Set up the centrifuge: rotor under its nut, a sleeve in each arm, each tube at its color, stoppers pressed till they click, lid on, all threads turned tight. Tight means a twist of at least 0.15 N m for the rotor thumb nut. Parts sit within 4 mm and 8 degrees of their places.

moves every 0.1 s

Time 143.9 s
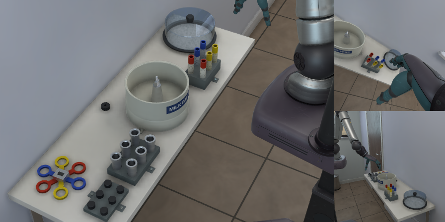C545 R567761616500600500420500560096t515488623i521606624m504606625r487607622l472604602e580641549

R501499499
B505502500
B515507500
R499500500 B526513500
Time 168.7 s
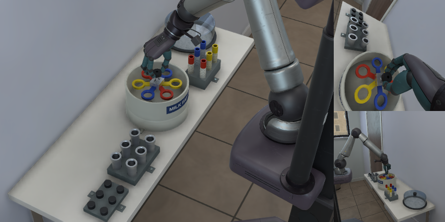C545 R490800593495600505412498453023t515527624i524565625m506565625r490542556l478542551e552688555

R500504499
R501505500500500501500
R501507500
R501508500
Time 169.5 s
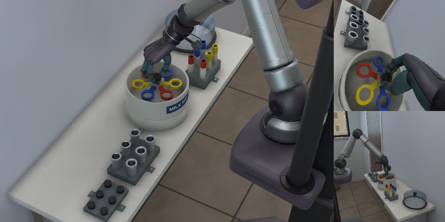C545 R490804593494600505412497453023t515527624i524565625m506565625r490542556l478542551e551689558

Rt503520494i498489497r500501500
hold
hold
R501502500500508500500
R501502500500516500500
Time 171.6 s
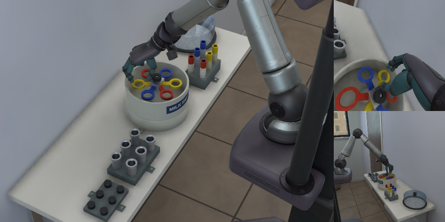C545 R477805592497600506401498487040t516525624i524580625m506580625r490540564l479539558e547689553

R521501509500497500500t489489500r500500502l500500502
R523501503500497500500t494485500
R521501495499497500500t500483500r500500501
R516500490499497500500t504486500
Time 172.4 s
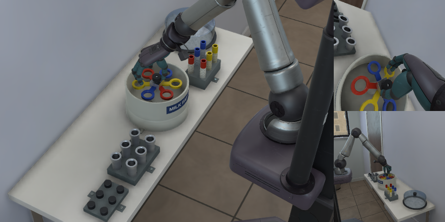C545 R485805589497600505402498482060t512505624i524580625m506580625r490540566l479539560e551687553

R484499491t504509500
R481499495499497500500t503512500
R481500502t501516500
R484500508500497500500t496517500
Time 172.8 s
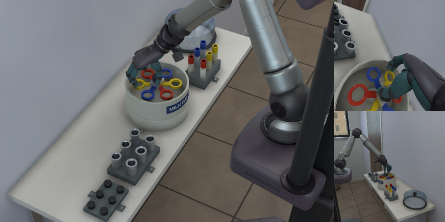C545 R479805587497600504402498479055t523510624i524580625m506580625r490540566l479539560e548688552

R491500514500497500500t492515499
R499500517t490509499
R507500516500497500500t491503499
R513499514500498500500t493497500
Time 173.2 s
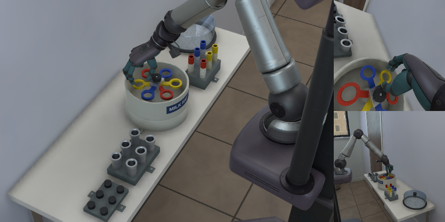C545 R478805591497600504403498476039t515526623i524580625m506580625r490540566l479539560e546690554

R518499510500497500500t495493501
R521500505t497489501
R521500498499497500500t501485502
R519501492t504483502
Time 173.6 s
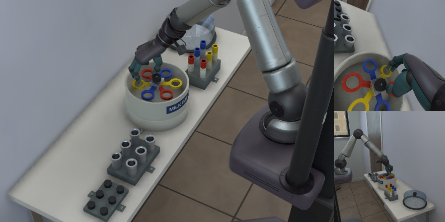C545 R483805594497600504404498474045t505520623i524580625m506580625r490540566l479539560e547690555

R513500486499498499500t508483502
R505500483499498499500t512489501e505496497
R496500483500497499500t511495501
R490500486t508500500
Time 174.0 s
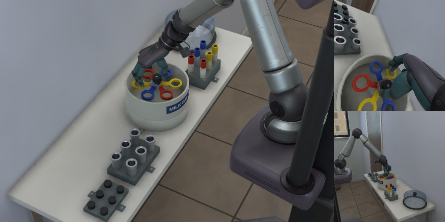C545 R485806589498600503404499471061t517504624i524580625m506580625r490540566l479539560e549688554

R485500490500498500500t504504500
R483499494499498500500t501506500
R483499500499497500500t499509500
R485499506t496512500
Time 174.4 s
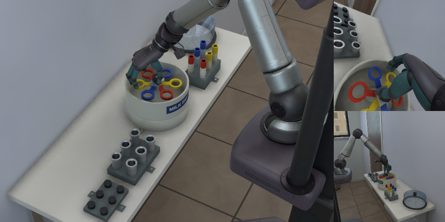C545 R480806586499600502405499469059t524506624i524580625m506580625r490540566l479539560e547689554

R490500512500497500500t494512500
R497499517t492511500
R505500518500497500500t487507500
R513500517500497500500t488501500
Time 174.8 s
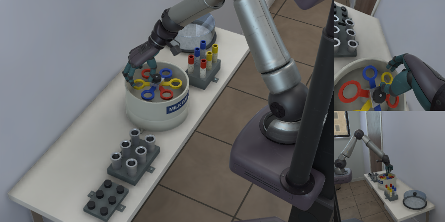C545 R478805590499600502406500466042t519523624i524580625m506580625r490540566l479539560e545691555

R519500513t489496500
R522501508500497500500t493490501
R522501501t497486501
R520501494499498500500t502484501
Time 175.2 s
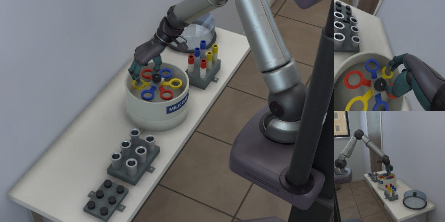C545 R483806593499600502407500464046t504519623i524580625m506580625r490540566l479539560e546691557

R515500486499498500500t507485501
R508500482499498500500t510491501
R500500481500498500500t510496501
R492500482500498499500t509501501
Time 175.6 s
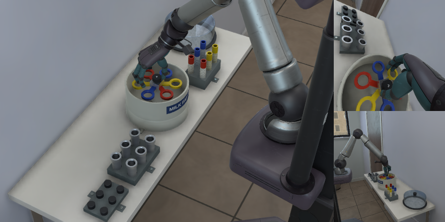C545 R485806588499600502408499462061t513505624i524580625m506580625r490540566l479539560e548690556

R486500487500498499500t507504501
R483499493499497500500t504507501
R483499501499497500500t502509500
R484499507t498511500
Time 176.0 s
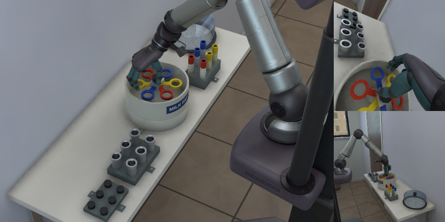C545 R480806585499600500409500459058t523508625i524580625m506580625r490540566l479539560e546690555

R489500514500498500500t495510500
R495500519500498500500t491507500i499498500m500498500
R504500521500497500500i499496500m500497500
R512500521500497500500t494504499i499492499m500493499r500501498l500500498
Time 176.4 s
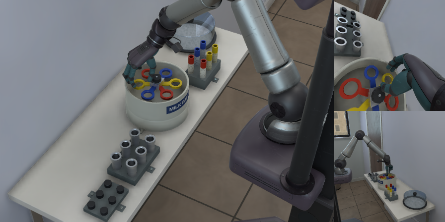C545 R478806589500600500410500457039t518523624i523577625m506578625r490540566l479539560e543693556

R520500516500497500500t495495500i500498500m500498500r500501500l501500500e508502511
R525500511500497500500t497494501r500500501
R531500505t499489502i501500500m500500501l500500501
R534500501500498500500t503487502m500499500
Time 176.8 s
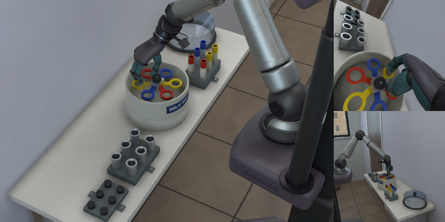C545 R484805593500600501411500454036t507525623i524575625m506575626r490540566l479539560e546693559

R528500498t507486502i500499500
Rt509491501
Rt503499500
Rt500504500
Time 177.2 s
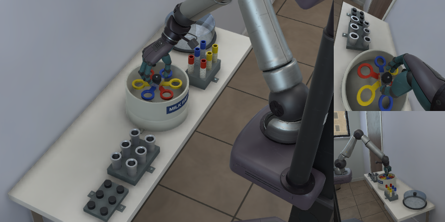C545 R489806592500600500411500454045t516514625i524575625m506575625r490540566l479539560e549691559

Rt499505500
hold
R500499498t499500500i500502500m500502500
R496499491
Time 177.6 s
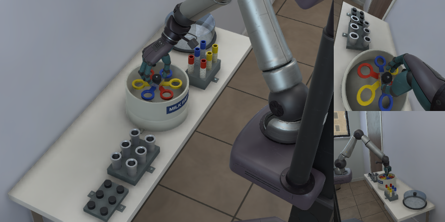C545 R489806592500600500411500454043t515518625i524575625m506576625r490540566l479539560e549691559

R491500482t500497500i500503500m500503500
R488500478
R485500479t500496500i500504500m500504500
R482500484m500503500
